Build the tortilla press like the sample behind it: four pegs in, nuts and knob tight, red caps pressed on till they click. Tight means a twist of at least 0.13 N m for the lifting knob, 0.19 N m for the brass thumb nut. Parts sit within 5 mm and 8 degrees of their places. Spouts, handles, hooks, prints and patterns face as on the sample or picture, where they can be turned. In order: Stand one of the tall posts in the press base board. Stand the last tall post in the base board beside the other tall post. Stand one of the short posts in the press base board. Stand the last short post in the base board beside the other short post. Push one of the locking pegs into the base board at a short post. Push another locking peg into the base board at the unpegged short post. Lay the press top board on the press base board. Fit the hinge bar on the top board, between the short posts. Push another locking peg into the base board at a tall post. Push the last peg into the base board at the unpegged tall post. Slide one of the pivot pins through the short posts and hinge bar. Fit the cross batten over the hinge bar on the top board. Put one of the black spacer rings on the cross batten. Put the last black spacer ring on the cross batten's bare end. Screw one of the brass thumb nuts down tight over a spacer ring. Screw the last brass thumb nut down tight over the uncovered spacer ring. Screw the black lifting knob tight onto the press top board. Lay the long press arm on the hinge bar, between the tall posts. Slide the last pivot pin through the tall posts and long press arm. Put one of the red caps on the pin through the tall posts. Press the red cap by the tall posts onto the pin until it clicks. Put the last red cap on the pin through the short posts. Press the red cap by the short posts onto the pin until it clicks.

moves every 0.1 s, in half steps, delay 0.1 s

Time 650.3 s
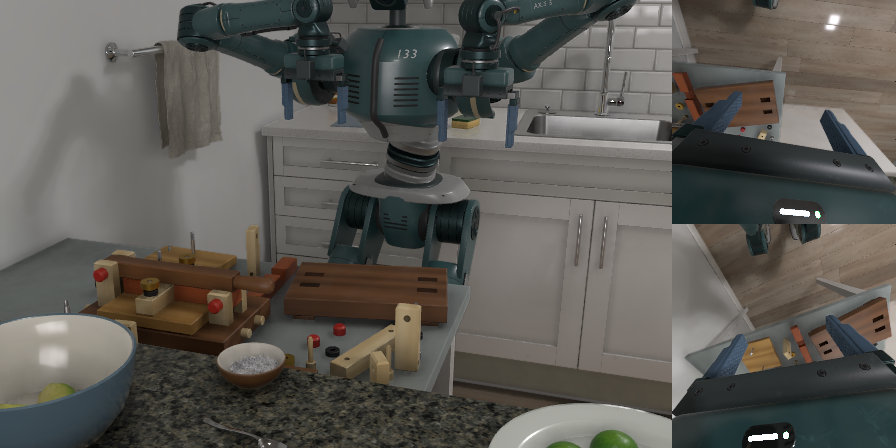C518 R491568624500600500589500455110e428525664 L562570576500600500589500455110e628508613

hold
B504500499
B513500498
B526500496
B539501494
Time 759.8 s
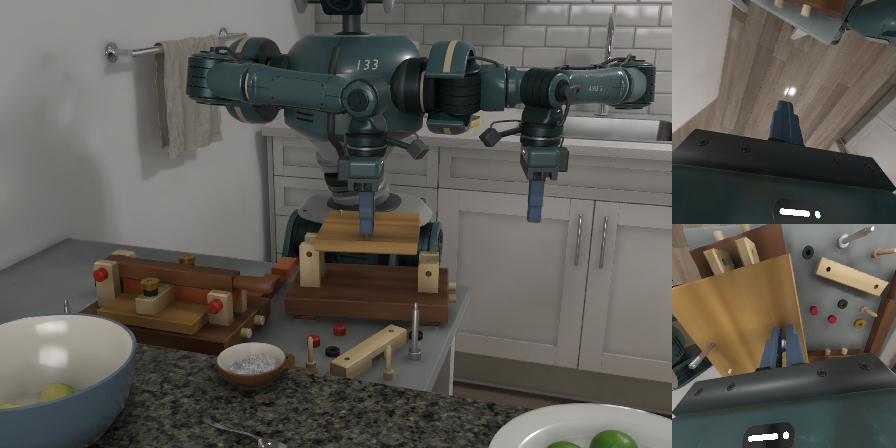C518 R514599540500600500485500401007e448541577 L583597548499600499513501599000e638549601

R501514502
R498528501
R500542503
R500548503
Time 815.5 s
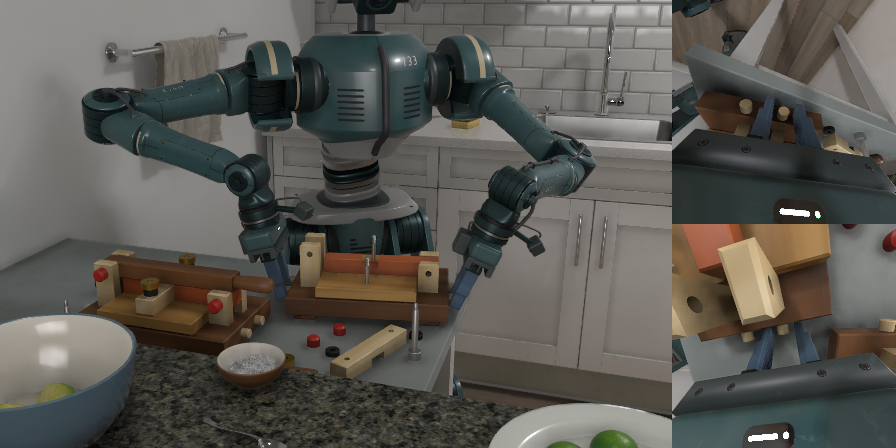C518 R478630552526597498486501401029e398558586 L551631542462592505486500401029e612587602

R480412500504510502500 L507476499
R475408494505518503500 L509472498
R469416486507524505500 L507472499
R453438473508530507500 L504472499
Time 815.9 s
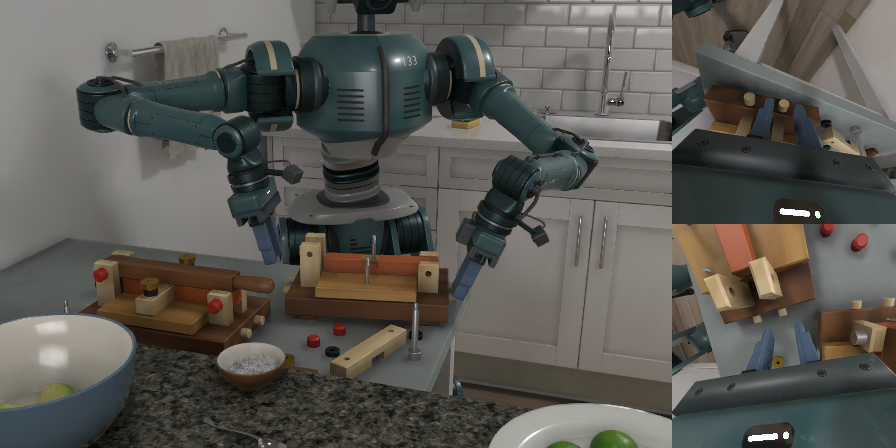C518 R473613552524597498479503402029e395554591 L552626542462592505486500401029e614585602

R438462460508532507500 L504472499
R428478455508532507500 L504470499
R426484454507532509500 L503470500
R423488454506532508500 L502472499
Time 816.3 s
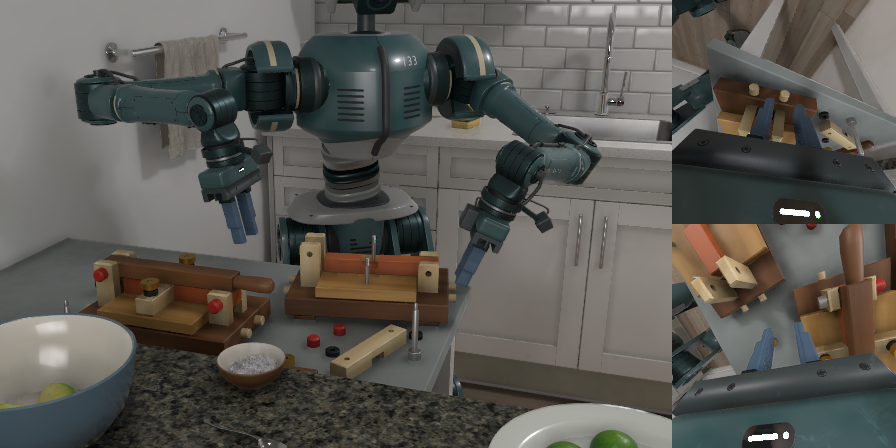C518 R459603544519598498455507411029e393552595 L553619542462592505486500401029e615582601

R423492454506532508500 L502472499
R423494454505534509500 L500470500
R424494453505534509500 L498470501
R424492453503532508500 L500472500
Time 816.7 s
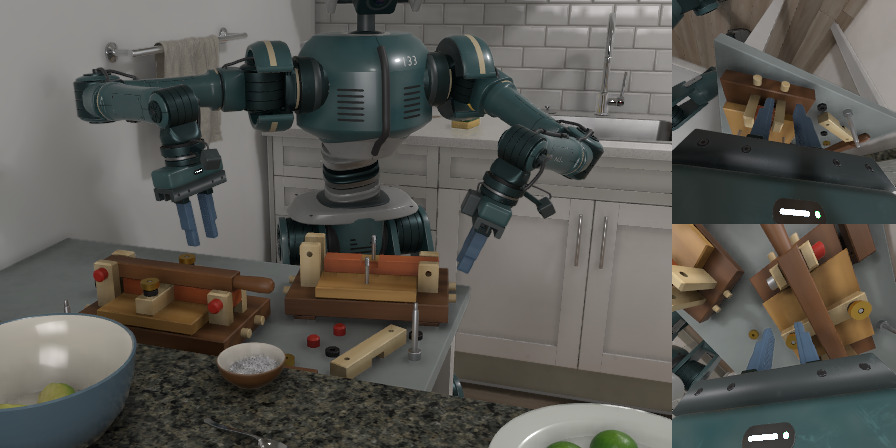C518 R445601535514599499437508423029e392552596 L553614542462592505486500401029e615580600

R424492453503532508500 L499472498
R426492454502532509500 L497470500
R426494454502532509500e508492484 L498470501e499490496
R423494454502534509500 L498470501e502480493
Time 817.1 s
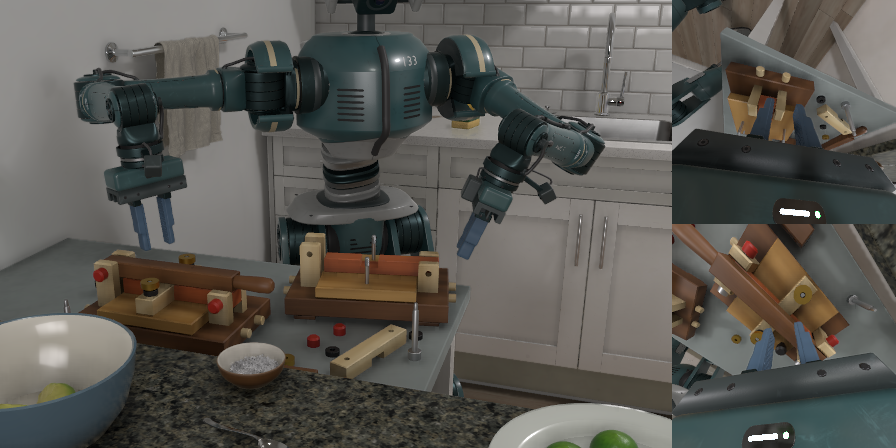C518 R429599526508600499420506440029e393552594 L553608542462592505486500401029e615578599

R422496452502534509500 L497472500
R419504449502530509500 L497472500
R418510448501524507500 L497472500
R427522456499516506500 L497474500
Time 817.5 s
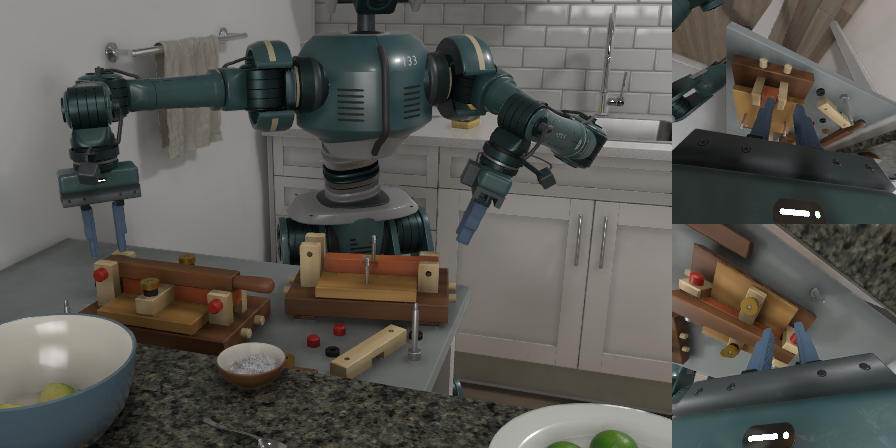C518 R410599514502600500407502463029e397551587 L553601542462592505486500401029e615574597

R443530466500508503500 L497480500
R465532479 L497486500
R484526490 L500492500
R498516497498500501500 L500496500
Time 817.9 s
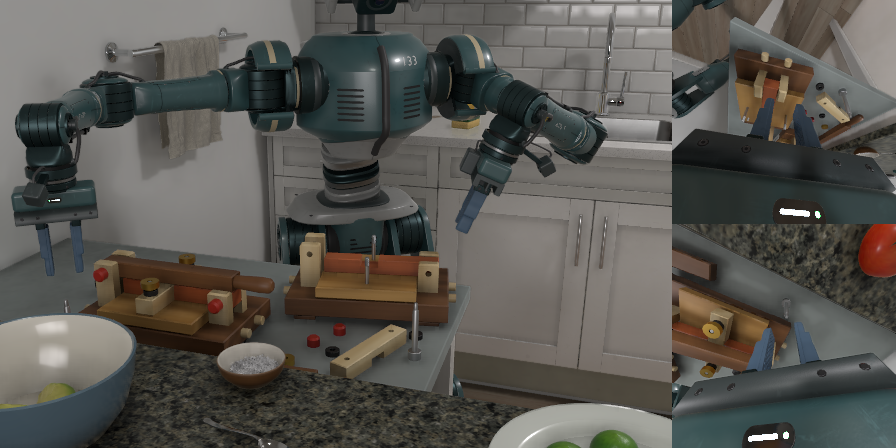C518 R400604508501600500405501468029e400552583 L552597542462592505486500401029e615572597

R500506500
R500502500
hold
hold
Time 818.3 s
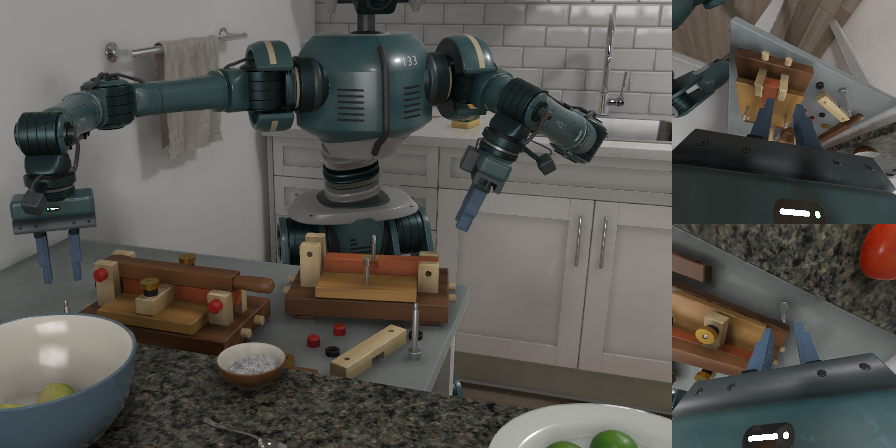C518 R400606508500600500405500469029e400552583 L552597542462592505486500401029e614572596

R500512500
R500524500
R499536498
R499540498
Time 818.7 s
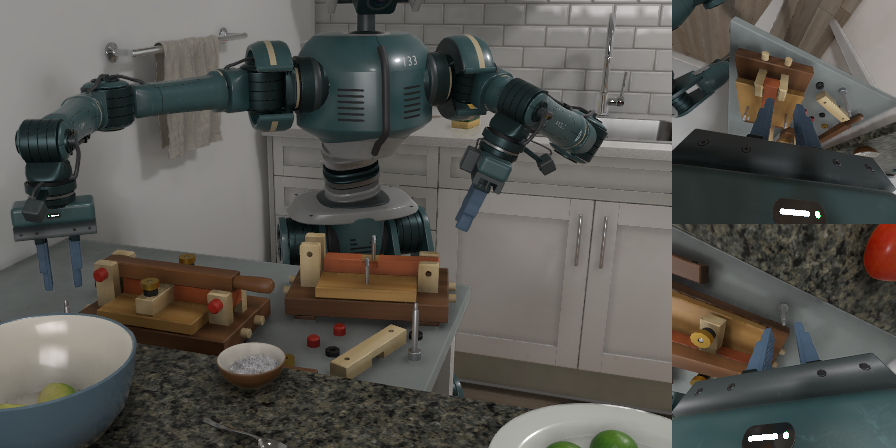C518 R400609508500600500405500468029e400553583 L552597542462592505486500401029e614572596

R500540500
R501536502
R501530502
R500524500
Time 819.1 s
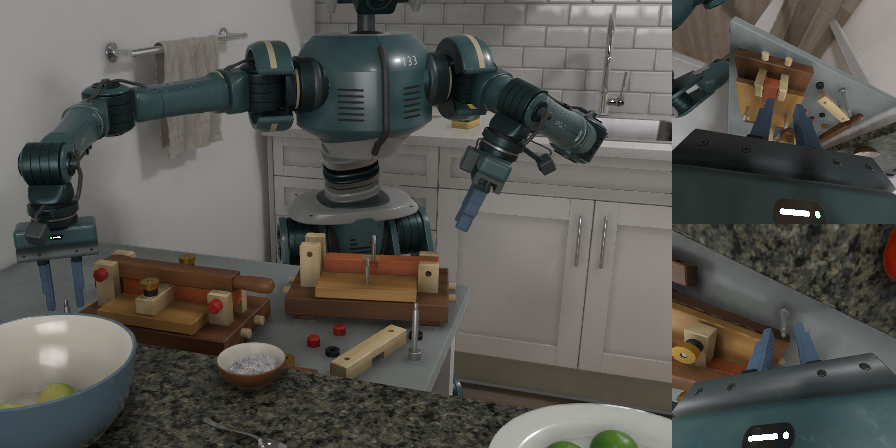C518 R400618508500600500405500469029e400555583 L552597542462592505486500401029e614572596

R499514498
R502506499
hold
hold
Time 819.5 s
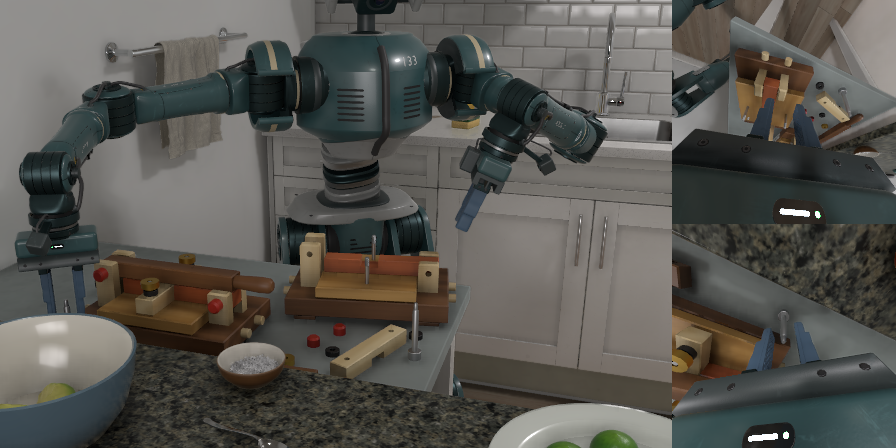C518 R400620508500600500405500468029e400556583 L552597542462592505486500401029e614572596

R500500500500500500471
hold
hold
hold
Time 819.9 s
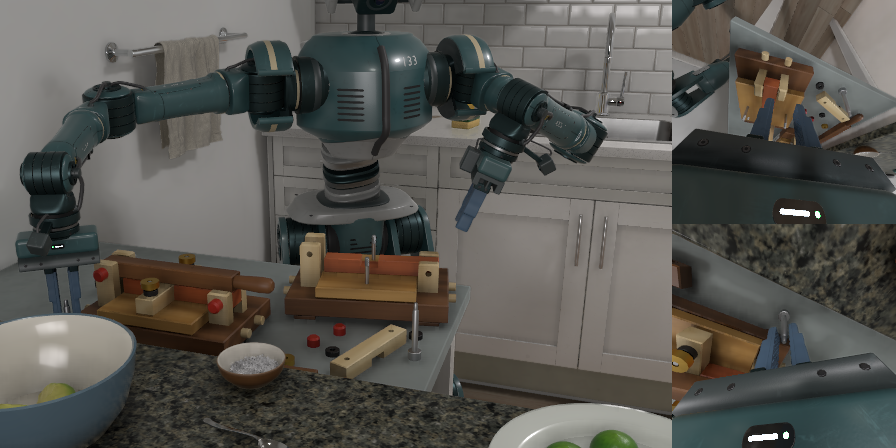C518 R400620508500600500405500468011e400556583 L552597542462592505486500401029e614572596

hold
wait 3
R500476500 L491496505492512503508
R501448502 L481490508481526508500
R515418506502496496500 L470486511469542509500
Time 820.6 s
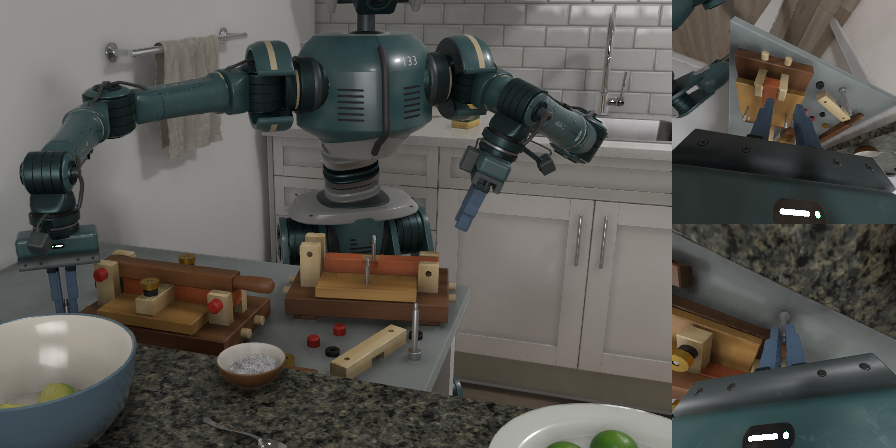C518 R400619508500600500405500468008e400556583 L551597542461592505483498401031e615572597

R530404512507490492500 L464484513460552511500
R552406520510482484500 L460480514455556510500
R572416530513474477500 L458480515451558508500
R584430538515470473500 L456480515447560507500
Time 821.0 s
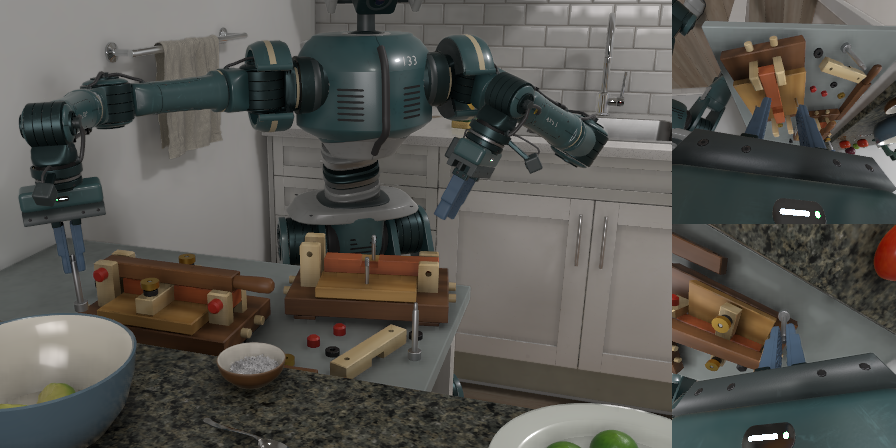C518 R408598511508600505409510460008e400551583 L543593545454588493448466421037e616575599

R591442541515470470500e505488493 L454480516445558505500
R598452540514470469500e505488496 L457478516444556501500
R602458542512470467500 L457478516443556499500
R604464545511470466500 L457478516443556496500
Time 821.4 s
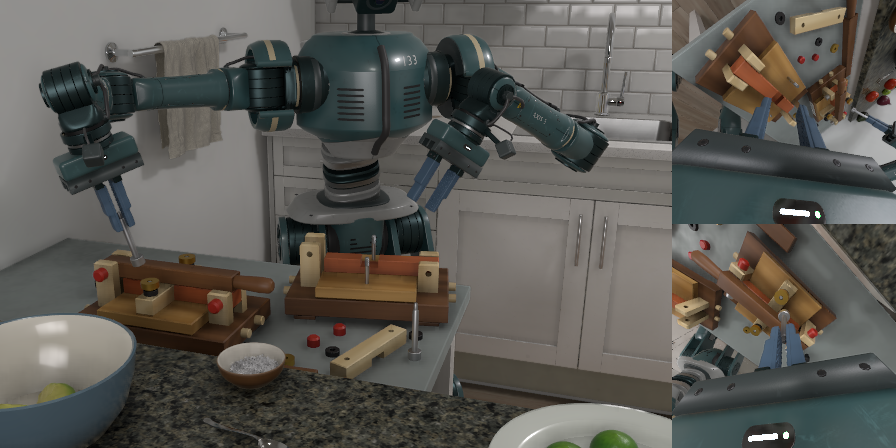C518 R425587518524596516422529445008e400549582 L535589548447583481427444461037e617577600

R606468544510470464500 L456478515442554495500
R606472544507472464500 L456478515440550492500
R606476544507474464500 L456480515439548490500
R607478545506474462500 L456480515437548488500
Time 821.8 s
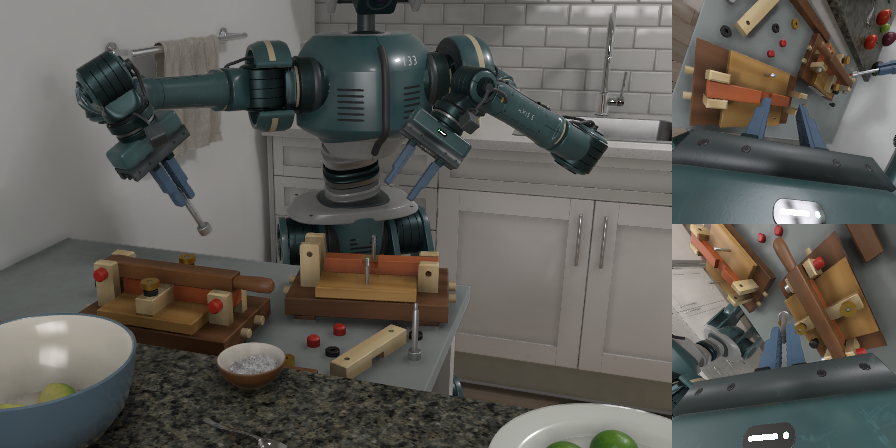C518 R446580527541586529445549433008e401550581 L526584551441574469420443517037e617578600

R609480544505476461500 L456480515438546486500
R609482544503478462500 L454482513435544482500
R609484544502482468500e509506485 L450482511437540481500
R598488540503490478500e512500486 L445488511446532484500
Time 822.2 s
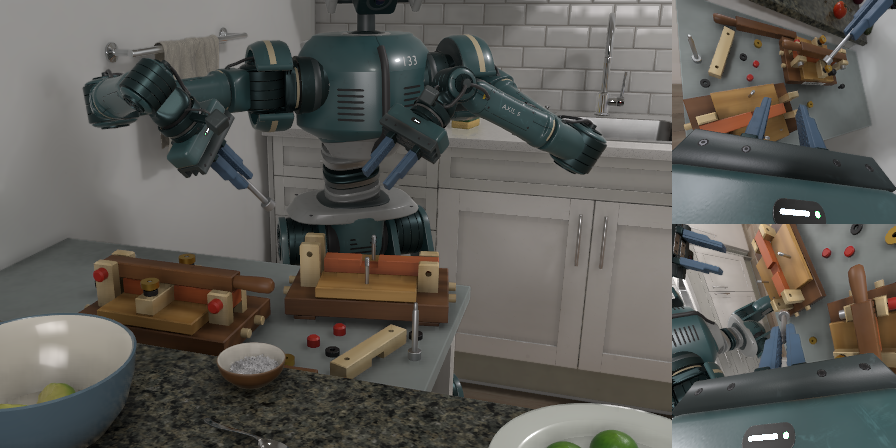C518 R469576537556572541473562427008e403552579 L516580555436564458429471564037e616578599

R582490532502496486500 L444492506460524488500
R557494521 L454500500478512492500
R536498513500500497500 L468506495
R518498506 L483508495500500500500
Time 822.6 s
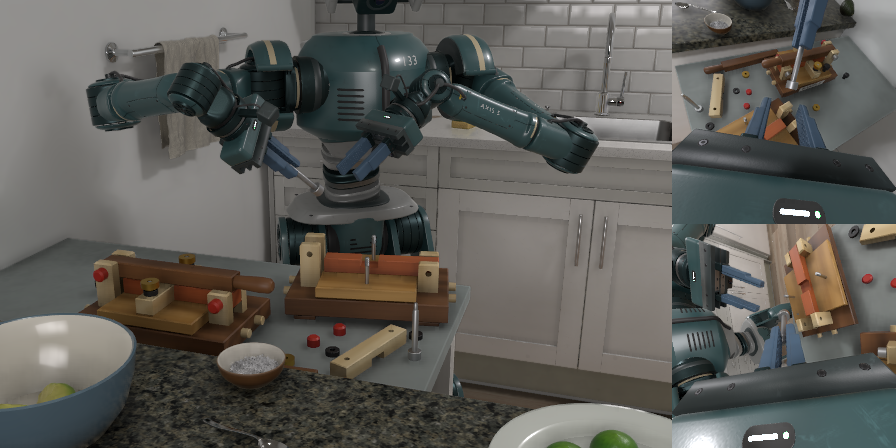C518 R486574544561566544484565426008e405552577 L505578556433557451441500581037e610577595

R508498504 L495504497
hold
hold
hold
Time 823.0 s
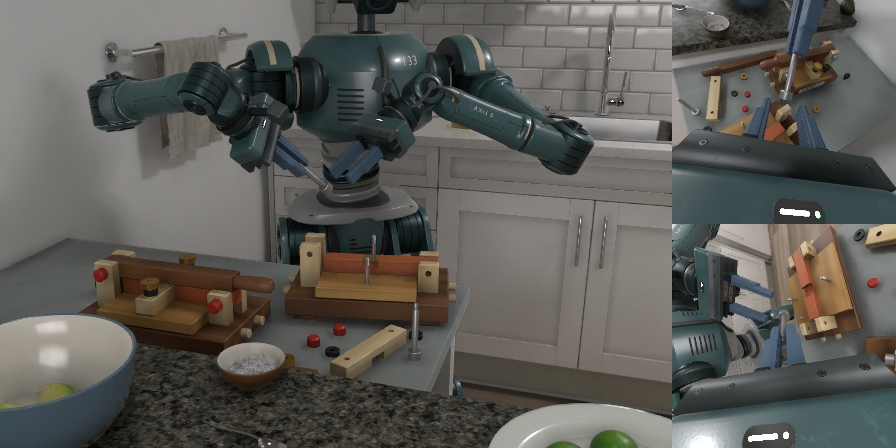C518 R488573545561565544484565426008e405552576 L503579555433556451441500581037e608577594

L492508496
L487514493498500501500
L481518489
L481518489
L481516489
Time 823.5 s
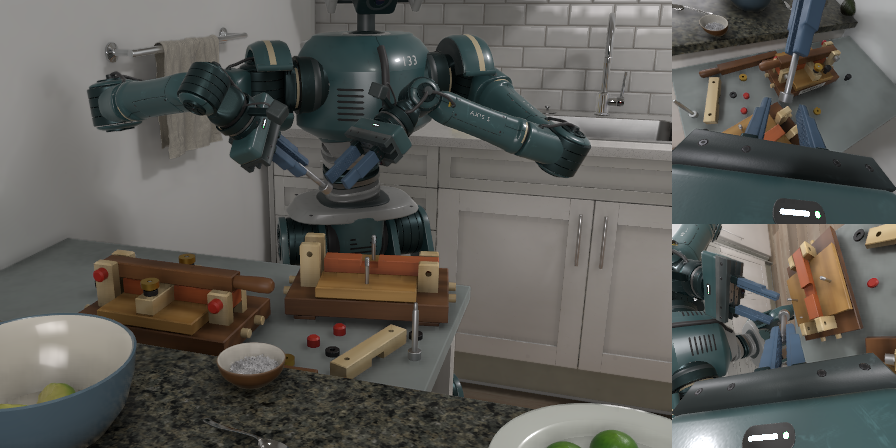C518 R488573545561565544484565426008e405552576 L501582554433556451441500581037e606578594

L483514488
L487510490
L489508493
L495504497
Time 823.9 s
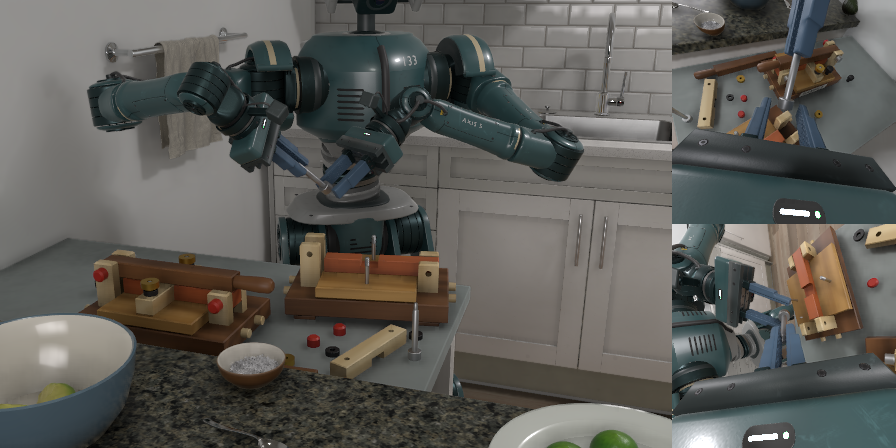C518 R488573545561565544484565426008e405552576 L497585551433556451441500581037e603580593

hold
L500502500
L500500500500500500464
hold
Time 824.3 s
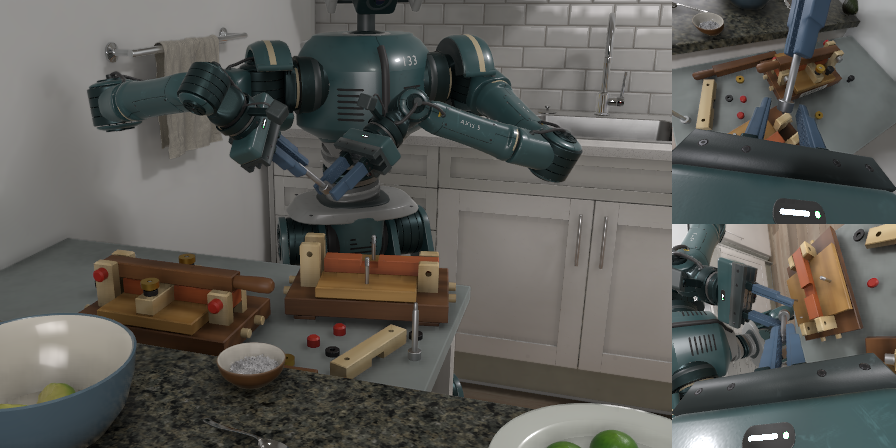C518 R488573545561565544484565426008e405552576 L496585551433556451441500581037e602580593

hold
hold
hold
hold
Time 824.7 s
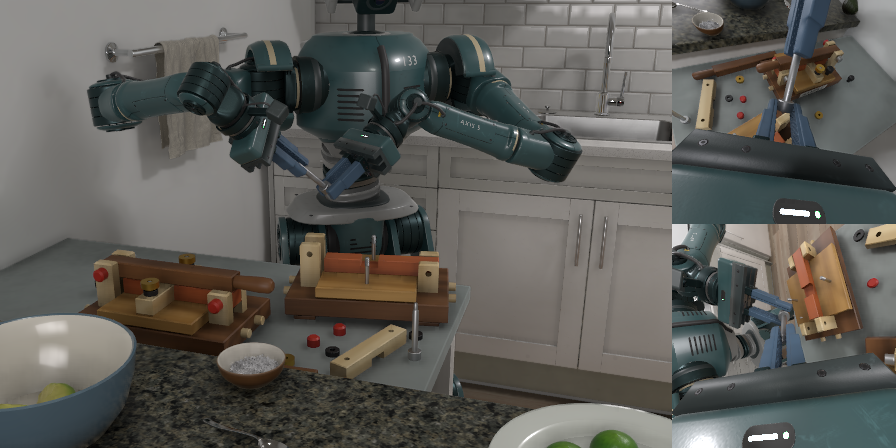C518 R488573545561565544484565426008e405552576 L496585551433556451441500581019e602580593

hold
hold
R500500500500500500520
hold
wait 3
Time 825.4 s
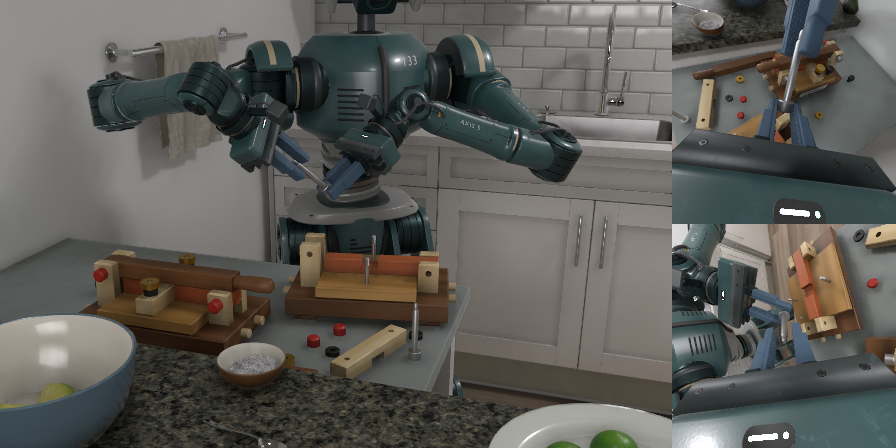C518 R488573545561565544484565426028e405552576 L496585551433556451441500581019e602580593

hold
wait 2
R487488490 L518506514
R475474481 L538514529503500500500
R478472482 L554524539512494499500
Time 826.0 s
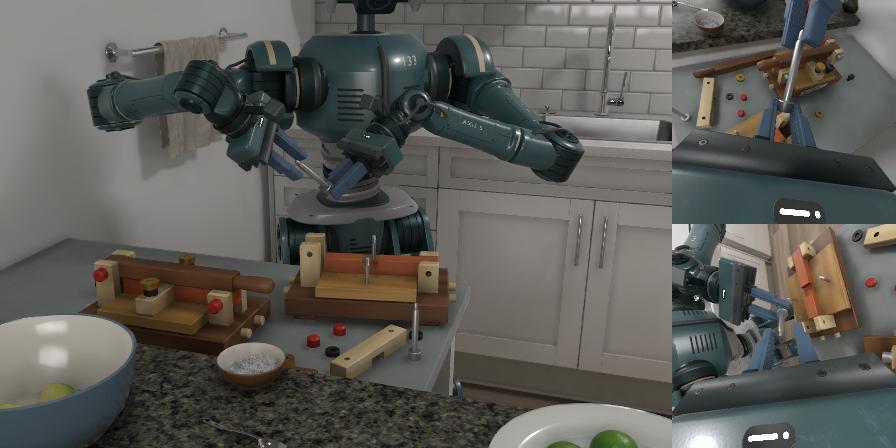C518 R485571543562565544484565426028e405552576 L500587553433556451441500581019e606581595

R486482488 L560530544520488497500
R489492493 L558532544528484496500e535512528
L552532540531480494500
L550532537532478492500
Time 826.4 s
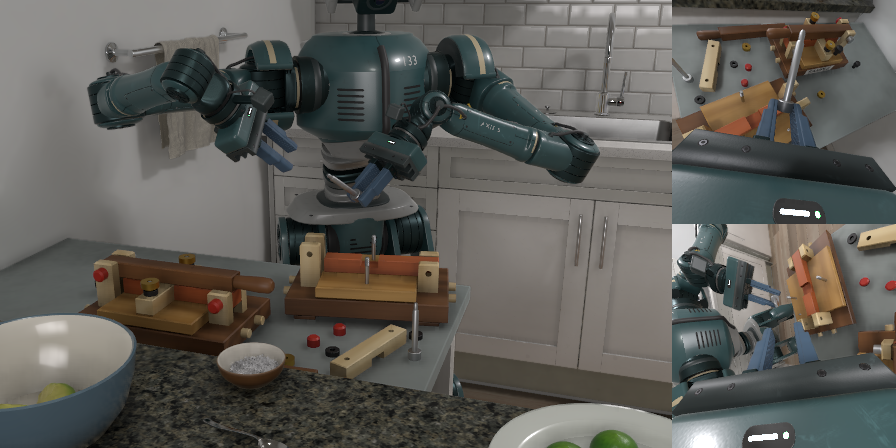C518 R483568541561565544484565426028e406551576 L511592561439565455434489574019e613582600

R500500500 L551532536531476494500
L550534537531476494500
L550534537529476492500
L549532536528476490500
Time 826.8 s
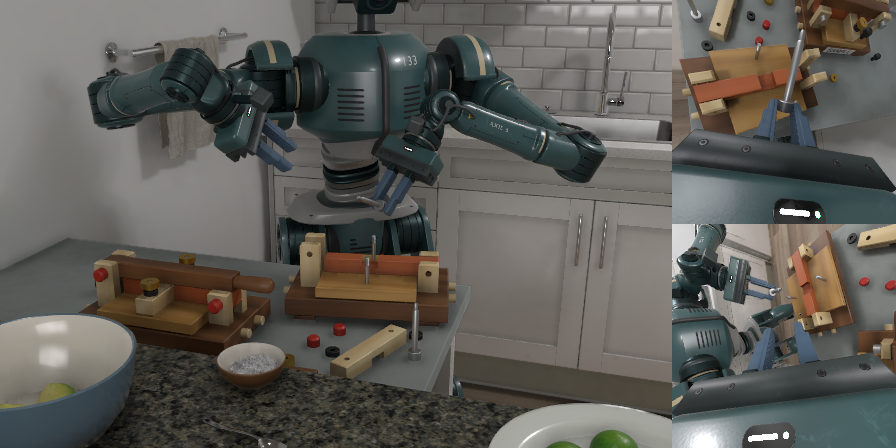C518 R483568541561565544484565426028e406551576 L522599569450577461421478558019e618583604

L550532537527474492500
L550532537527472492500
L549534536525472490500
L550536534524472489500
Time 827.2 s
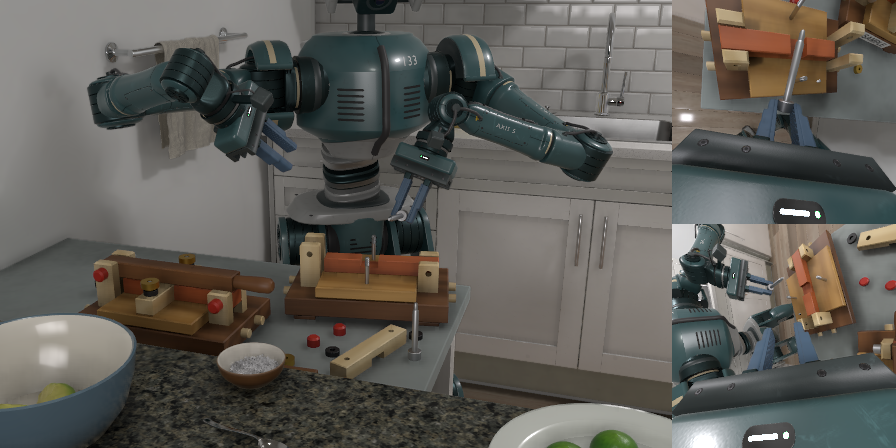C518 R483568541561565544484565426028e406551576 L532606577462587468411474536019e622584608

L550540534523474490500
L549544527518478491500
L542546518512484493500e521516537
L529538505e514516530
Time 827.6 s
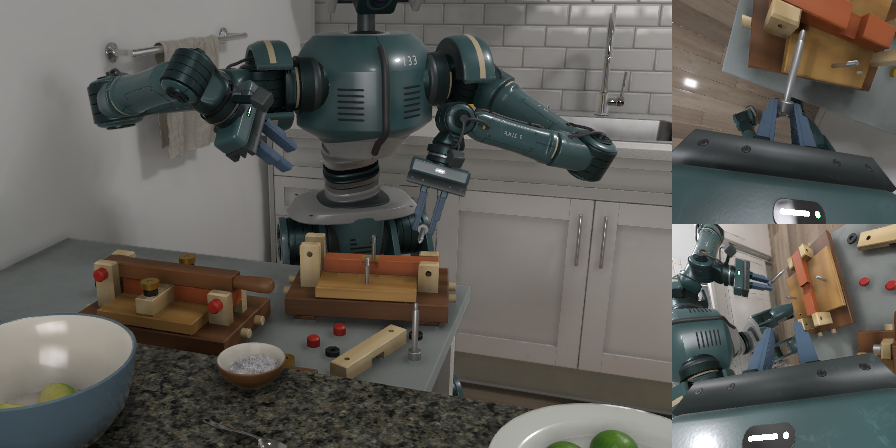C518 R483568541561565544484565426028e406551576 L543616583474593476404477515019e627586615

L513526494502498499500
L504514492
hold
hold
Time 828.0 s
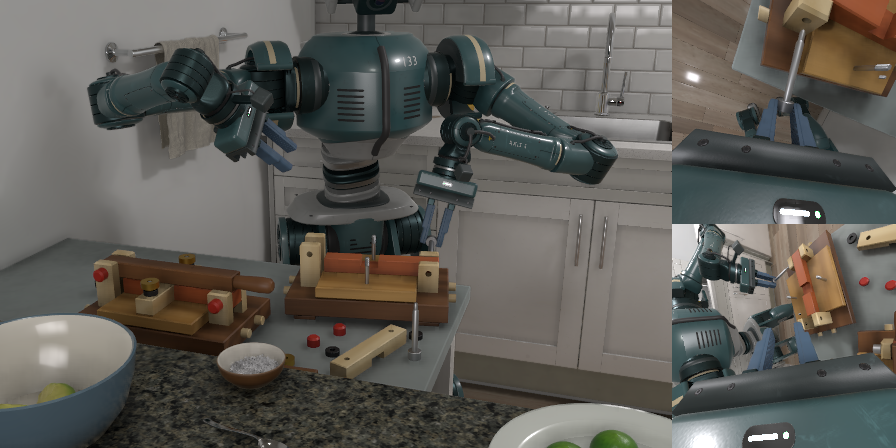C518 R483568541561565544484565426028e406551576 L545620582474594477404477514019e628588618

L500500500
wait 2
L498498497
L498498494502498499500
L498498491
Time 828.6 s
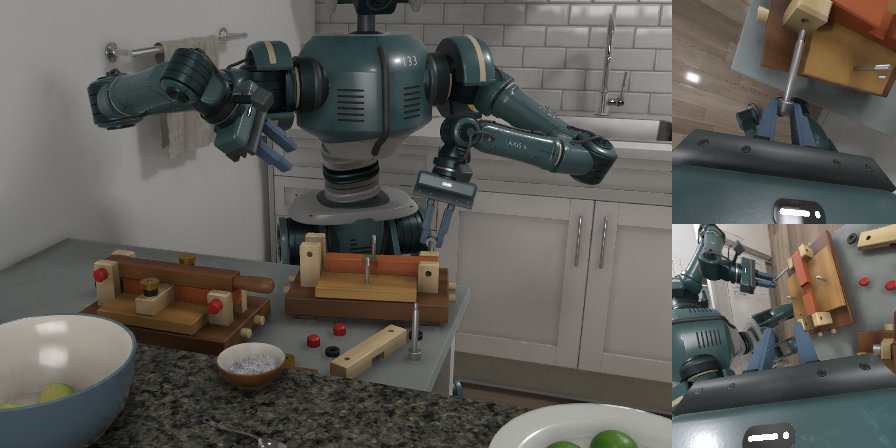C518 R483568541561565544484565426028e406551576 L545620582475594477404477513019e628588617

L500498490
L499498488
L497498487
L496498482
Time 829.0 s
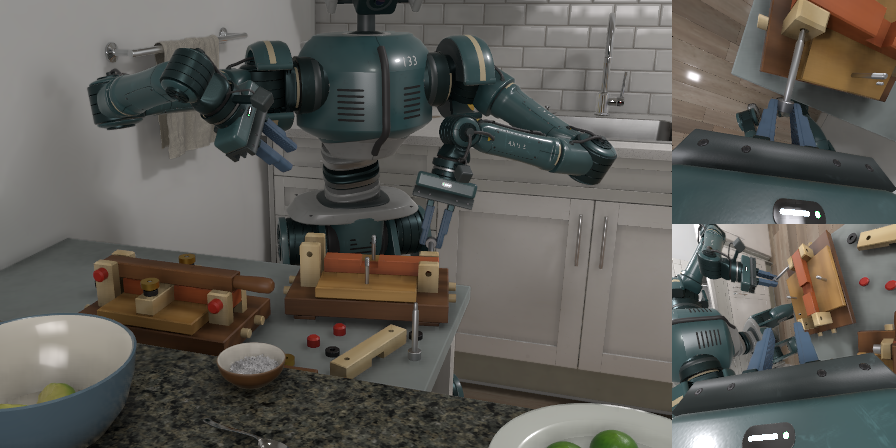C518 R483568541561565544484565426028e406551576 L545620580475594477403478513019e627587616

L497500480
L497500477
L497500477
L498498478
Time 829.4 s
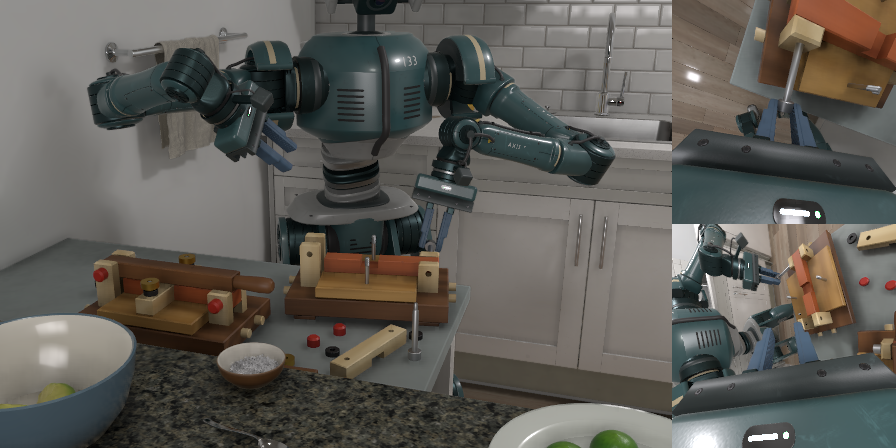C518 R483568541561565544484565426028e406551576 L544620576475594478403478513019e626587614

L499498483
L499498488
L498498491
L499498496
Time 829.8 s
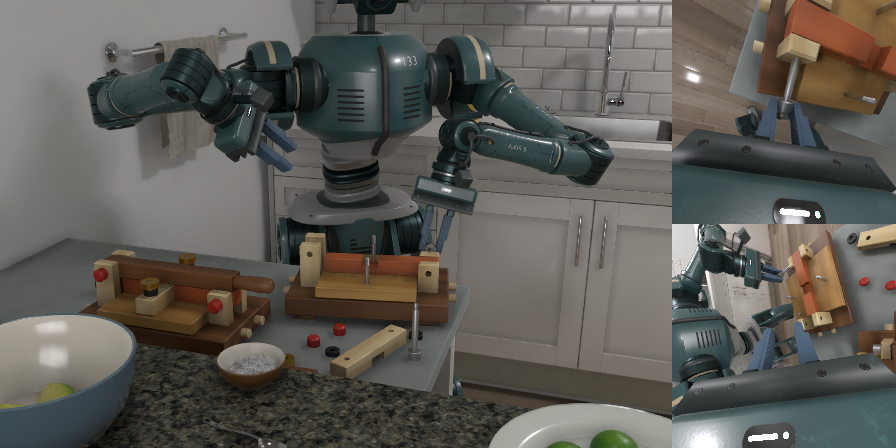C518 R483568541561565544484565426028e406551576 L544620573475594478403477513019e625587612

hold
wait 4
L501496502
hold
hold
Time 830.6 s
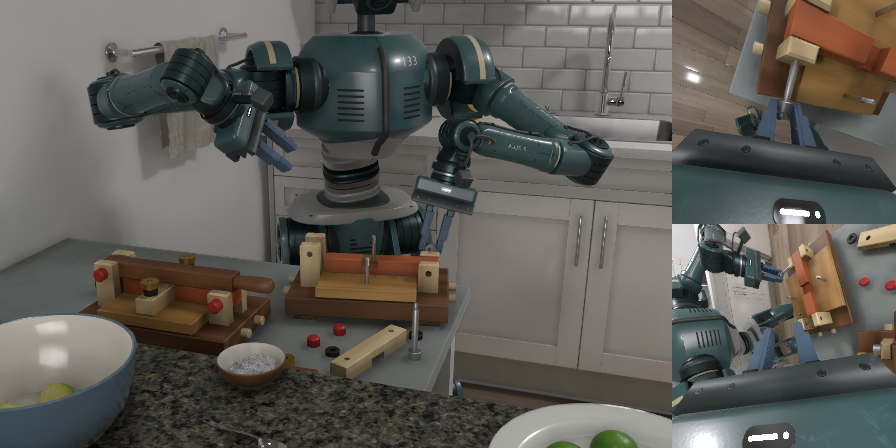C518 R483568541561565544484565426028e406551576 L544620572475594478403478513019e625587612

hold
L498498484
L496498470
L496498462
L496498462
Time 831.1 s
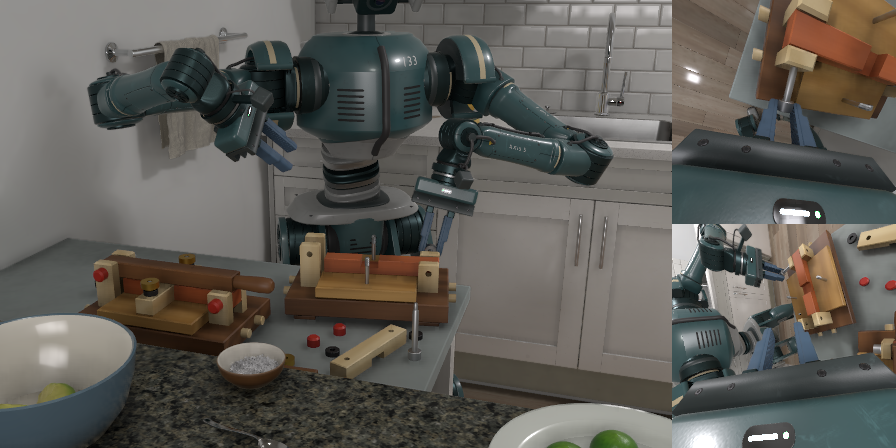C518 R483568541561565544484565426028e406551576 L543620569475594478403478513019e624586611

L496498465
L495498468
L497498477
L499496488
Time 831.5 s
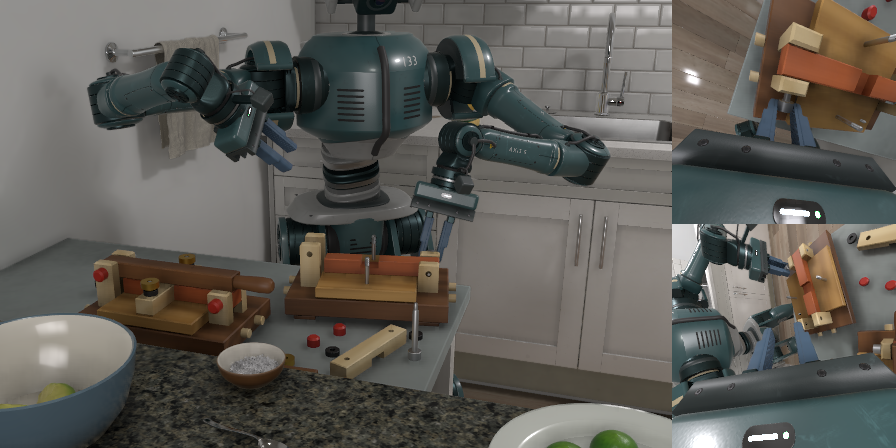C518 R483568541561565544484565426028e406551576 L542620562475594478403477513019e621585607

hold
hold
L500496497498500501516
hold
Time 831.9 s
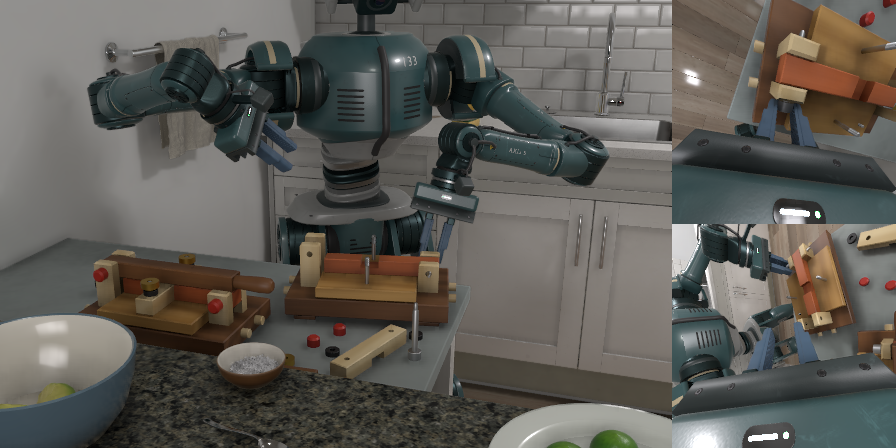C518 R483568541561565544484565426028e406551576 L542620561475594478403478513019e620585607

L501500502
hold
hold
hold
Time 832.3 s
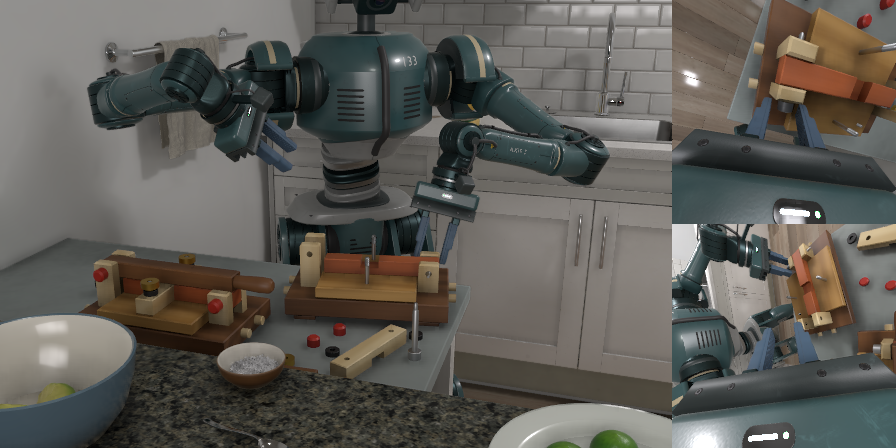C518 R483568541561565544484565426028e406551576 L542619561475594477404477513035e621585607

hold
hold
L500502500
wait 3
R507512487490492500524 L501494502
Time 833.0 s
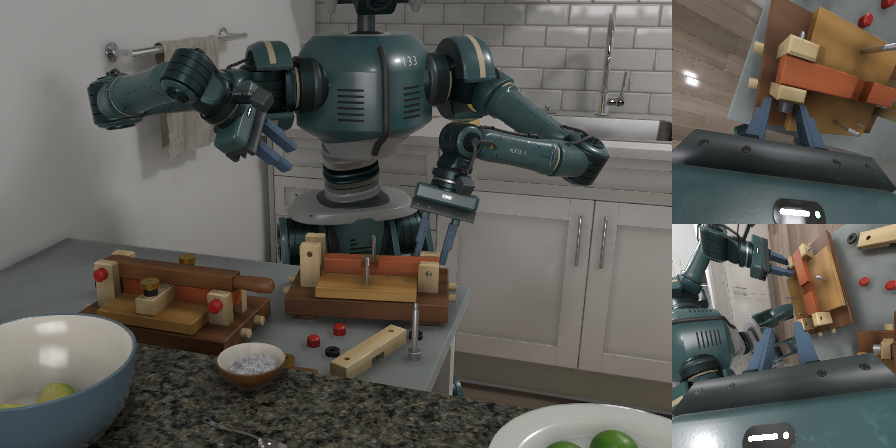C518 R483568541561565544484565426028e406551576 L542620561475594477404477513035e621585607

R516528472478484502500 L502488503
R526542459465474504500 L505480503
R530552451459468507500 L507476505
R534560443455462508500 L508474507
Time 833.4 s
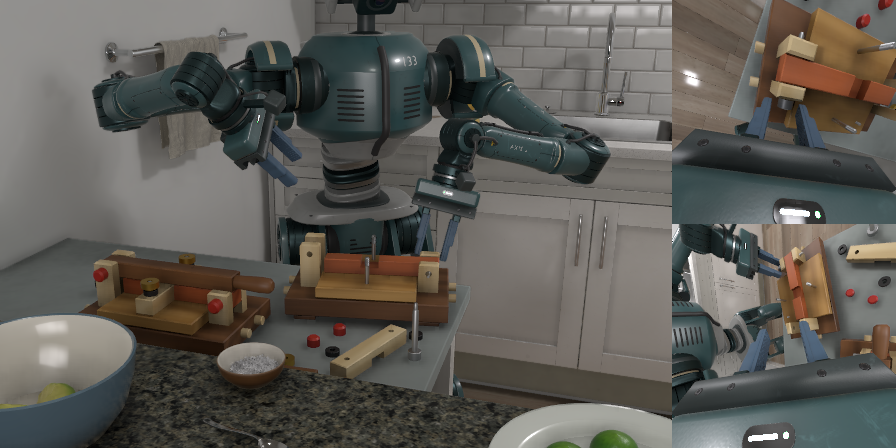C518 R486573536556572541492554416047e410552571 L543617561475594477404477513035e621584607

R536562439455458510500e555500457 L508472507
R536562439456454512500e559498459 L507470505
R536560439459452512500e561500462 L505470503
R534562437460452514500 L502472503
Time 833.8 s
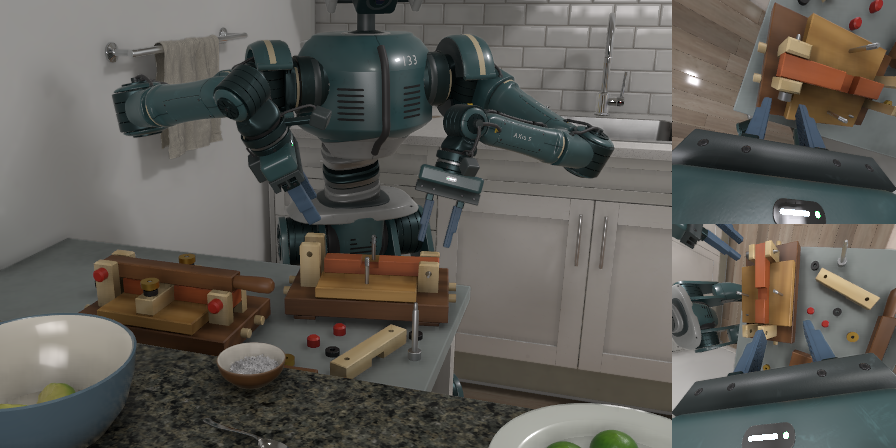C518 R493586524539587530517525405052e422552562 L544611562475594477404477513035e623581607

R534562437461450515500 L501470502
R533562438465448517500 L498470501
R533564441468448520500 L498470501
R533568441472448522500 L498470497
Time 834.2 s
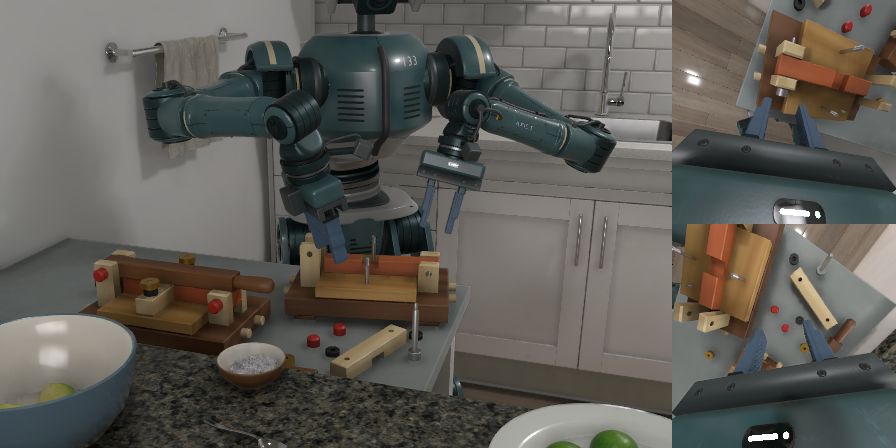C518 R500599511521597516550504413052e436553555 L544605563475594477404477513035e623579605

R529572444475450523500 L498470497
R526572452482464516500 L498476497
R520568464489478511500 L496480498
R514554479494490505500 L495486497
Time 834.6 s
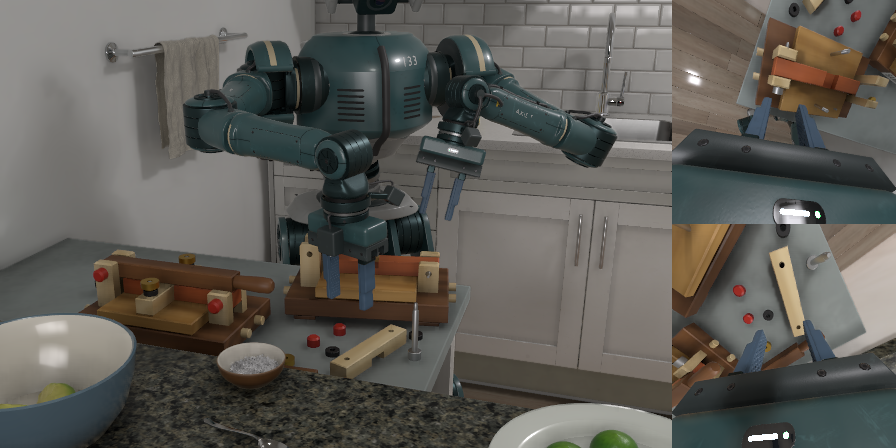C518 R507614499503600503576500435052e452556551 L544599563475594477404477513035e622576603

R507536489 L498490497
R502520496
R499508498500500500500
R500502500 L500500500
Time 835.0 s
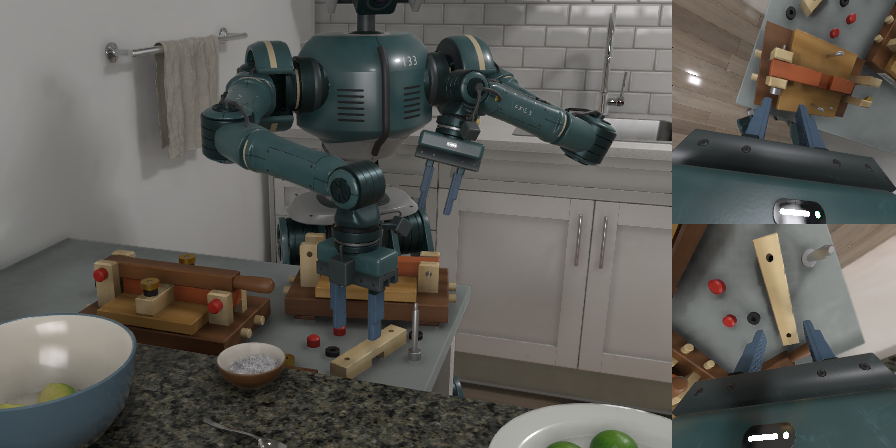C518 R509622496500600500578500438052e457560551 L543597562475594477404477513035e621574602

hold
hold
R500510500
R502522499
R502534499
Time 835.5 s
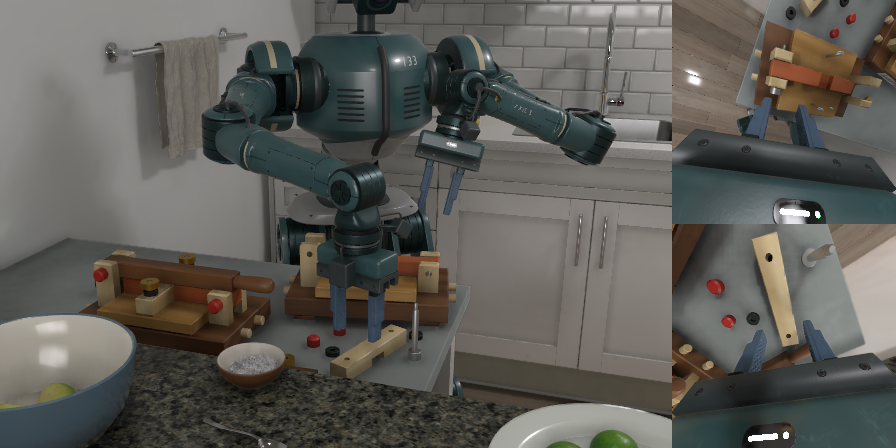C518 R509623496500600500579500438052e458561551 L543597562475594477404477513035e621574602

R502538499
R500536500
R500530500
R500524500
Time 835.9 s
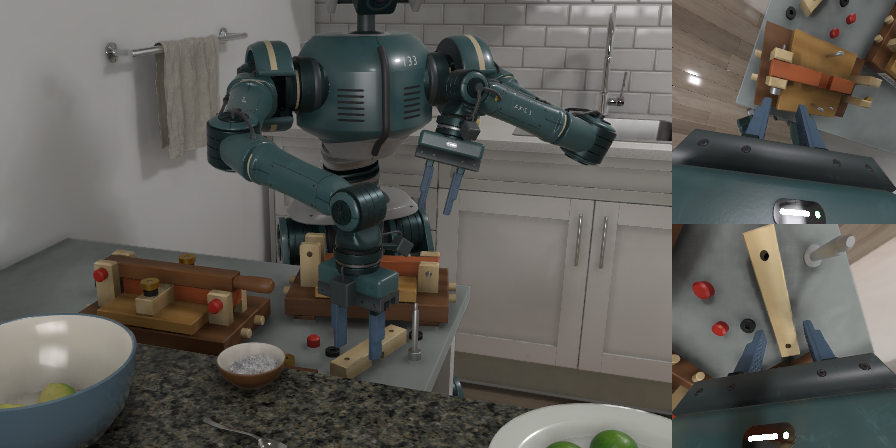C518 R509630496500600500579500438052e459564551 L543597562475594477404477513035e621574602

R500518500
R500510500
R500506500
hold
